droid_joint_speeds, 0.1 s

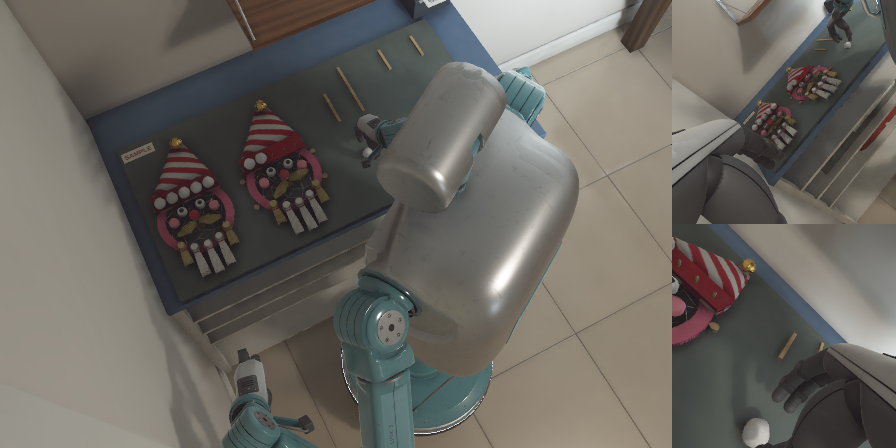R joints 10 44 -50 128 -6 -92 88, 344 -241 57, 1 0 -100, 86 -50 0, 42, tips 15 18 125, 24 75 126, 6 75 125. L joints -41 34 77 140 102 -98 -37, 179 410 281, 0 0 -100, -77 64 0, 96, tips 15 12 123, 21 -106 124, 4 -106 125. Torso joints 368. Base. Camera -78 497 1553, 23 -32 -92, -84 -55 -2

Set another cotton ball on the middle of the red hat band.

[-0.01, -0.07, -0.04, -0.24, 0.02, 0.12, -0.03, 0.56, 0.000, 0.000, 0.000, 0.000, 0.000, 0.000, 0.000, 0.000, 0.000, 0.00, 0.00, -0.01, 0.00, 0.00, 0.00, 0.00, 0.00, 0.000, 0.000, 0.000, 0.000, 0.000, 0.000, 0.000, 0.000, 0.000, 0.000, 0.000, 0.000, 0.00]
